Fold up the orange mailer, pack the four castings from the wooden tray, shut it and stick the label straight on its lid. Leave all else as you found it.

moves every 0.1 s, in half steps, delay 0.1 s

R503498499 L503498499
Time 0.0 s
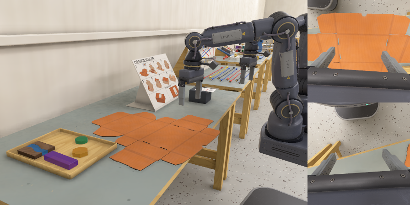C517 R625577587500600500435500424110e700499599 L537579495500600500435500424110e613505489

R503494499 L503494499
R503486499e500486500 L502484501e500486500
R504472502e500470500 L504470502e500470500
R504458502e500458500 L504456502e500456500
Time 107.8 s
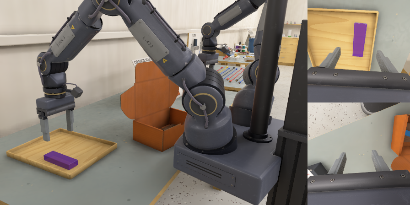C517 R564570554500600500432500427060e616468512 L424595442500600500448500414084e475488408

L500566500
L503558499
L503552499
L501544498
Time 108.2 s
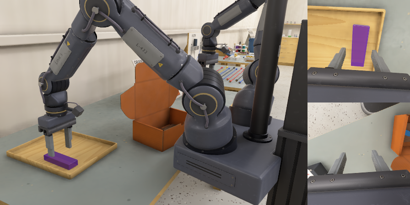C517 R564570554500600500432500427060e616468512 L424609442500600500449500414060e468494410

L501538498
L501522498
hold
hold
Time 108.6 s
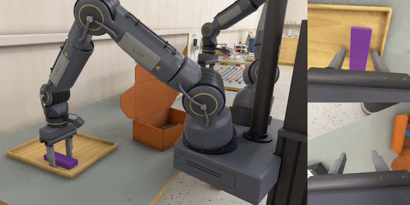C517 R564570554500600500432500427060e616468512 L424617442500600500448500414060e465499412

L502498501500500500460
L502498501500500500460
L502498501500500500460
L503498499
L503498499500500500460
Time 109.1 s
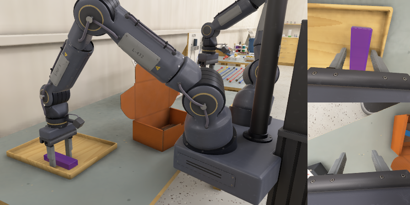C517 R564570554500600500432500427060e616468512 L424617442500600500448500414049e465499412

L501498498500500500460
L501498498500500500490
L503498499500500500490
L503498499500500500490
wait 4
L502470501
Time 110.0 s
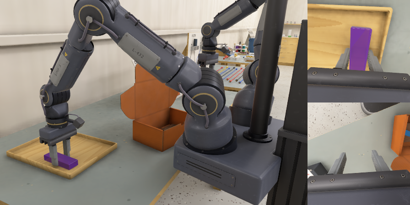C517 R564570554500600500432500427060e616468512 L424617442500600500448500414039e465499412

L502436501
L504398502
L514382502
L548390510500502500500
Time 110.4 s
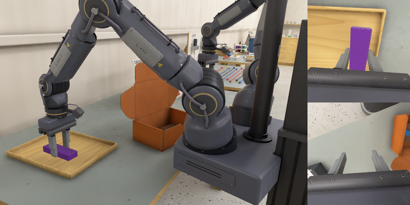C517 R564570554500600500432500427060e616468512 L424606442500600500449500414039e470492410

L587412518
L621450525500504500500
L635480530
L641496530498504499500
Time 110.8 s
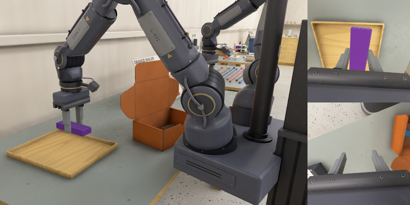C517 R564570554500600500432500427060e616468512 L439588445499600500447500415039e485479406

L639498529
L642500533501504498500
L637500538501504498500
L634500549501506498500e513492511
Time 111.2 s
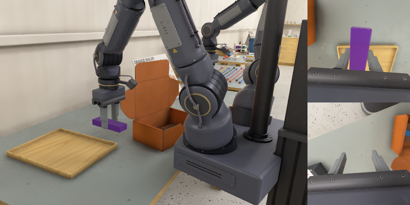C517 R564570554500600500432500427060e615468512 L467588452499600500445499416039e496473405

L630498561501506498500
L624498575501506498500
L616500587501506498500
L602500601501508498500
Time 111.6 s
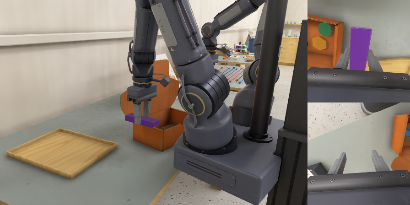C517 R564570554500600500432500427060e615468512 L496588466500600500442499419039e496472415

L592498609501508498500
L582498620501508498500
L573498624502508501500
L563500622502508501500e504534611
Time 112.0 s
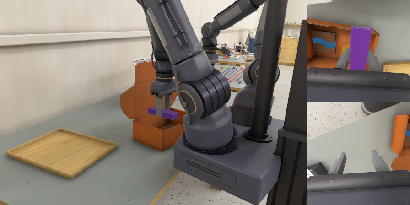C517 R564570554500600500432500427060e615468512 L512588485500600499438499422039e494475432

L556500614503508499500
L545500591501506498500
L530498561
L517498533502502501500
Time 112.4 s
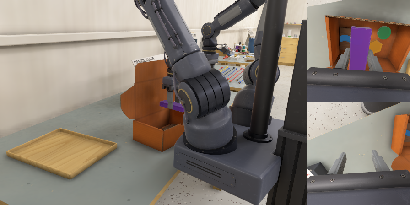C517 R564570554500600500432500427060e616468512 L524588510500600499434499425039e497483455

hold
hold
hold
hold
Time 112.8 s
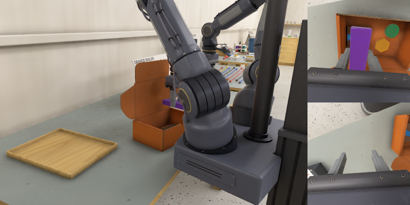C517 R565570554500600500432500427060e616468512 L525588513500600500433500426039e498483456

L499498497
L497498496
hold
L497498496
hold
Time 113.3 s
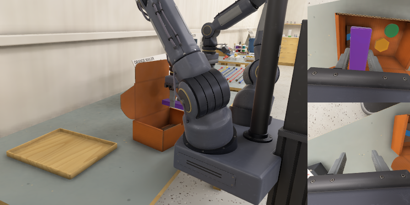C517 R564570554500600500432500427060e616468512 L525588512500600500433500426039e497483456

hold
L501530498
L501562498
L501586498
L501586498
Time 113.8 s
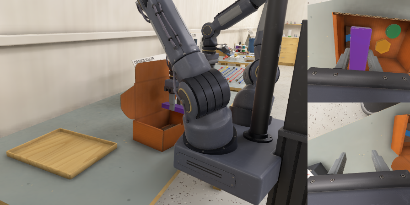C517 R564570554500600500432500427060e616468512 L524596512500600500433500426039e497487462

L502572496
L502558496
L501542498
L499534497500500500510
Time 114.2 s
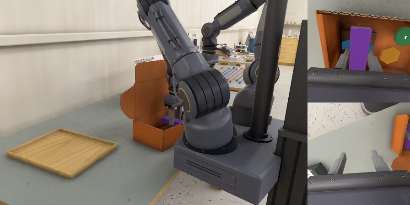C517 R564570554500600500432500427060e616468512 L525611512500600500433500426039e499493470

L499518497500500500509e492516512
L501506498e491508505
Le495504502
hold
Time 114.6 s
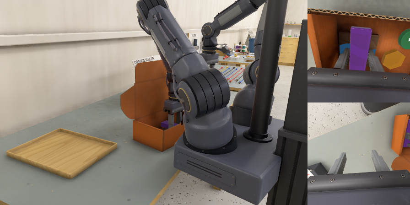C517 R564570554500600500432500427060e615468512 L525615512500600500433500426049e498495471

hold
hold
hold
L499468497
L499436497
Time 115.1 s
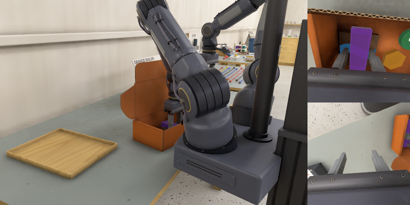C517 R564570554500600500432500427060e615468512 L525614512500600500433500426048e498495471

L499402497
L504388495500500500492
L512384488
L519398480
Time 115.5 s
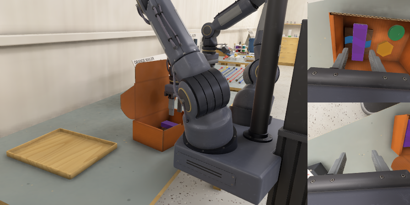C517 R564570554500600500432500427060e615468512 L525591512500600500433500426041e498483457

L522422477
L521446479
L513474486
hold
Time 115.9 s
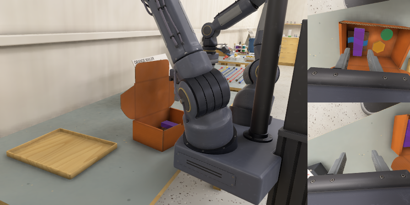C517 R565570554500600500432500427060e615468512 L529580508499600500433500426040e500478449

L501498498
hold
B499500500
B492500500
B479499501
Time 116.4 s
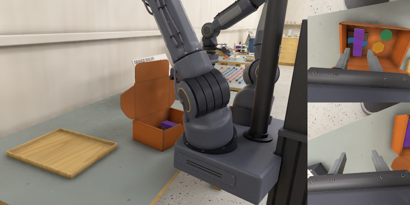C517 R565570554500600500432500427060e615468512 L529579508500600500433500426040e500478449

L503498495 B463498502
B451498503
B443498503
B438497503
